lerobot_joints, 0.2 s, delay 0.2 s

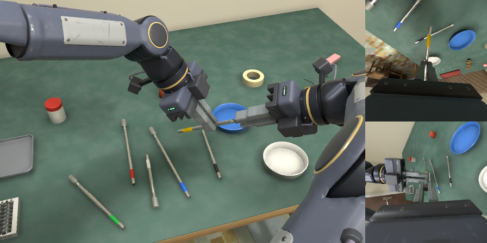R joints 10 58 -3 54 40 80 138, 628 -143 173, 0 85 -53, 32 -50 -80, 11. L joints -20 61 -4 62 16 47 99, 627 -74 138, 15 -51 -85, 99 7 13, 7. Torso joints 522. Camera 131 -233 655, 65 29 -70, 38 -92 -2
{"right_j1.pos": 10.2, "right_j2.pos": 58.0, "right_j3.pos": -2.8, "right_j4.pos": 53.8, "right_j5.pos": 40.0, "right_j6.pos": 80.2, "right_j7.pos": 137.7, "right_grip.pos": 10, "left_j1.pos": -19.6, "left_j2.pos": 60.9, "left_j3.pos": -3.9, "left_j4.pos": 61.7, "left_j5.pos": 15.6, "left_j6.pos": 46.8, "left_j7.pos": 99.0, "left_grip.pos": 6, "t1.pos": 522.0}

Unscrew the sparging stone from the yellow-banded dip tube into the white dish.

{"right_j1.pos": 14.3, "right_j2.pos": 58.3, "right_j3.pos": 6.4, "right_j4.pos": 53.3, "right_j5.pos": 32.5, "right_j6.pos": 78.4, "right_j7.pos": 84.1, "right_grip.pos": 0, "left_j1.pos": -18.8, "left_j2.pos": 62.1, "left_j3.pos": -3.4, "left_j4.pos": 58.8, "left_j5.pos": 15.8, "left_j6.pos": 50.6, "left_j7.pos": 98.6, "left_grip.pos": 0, "t1.pos": 522.0}
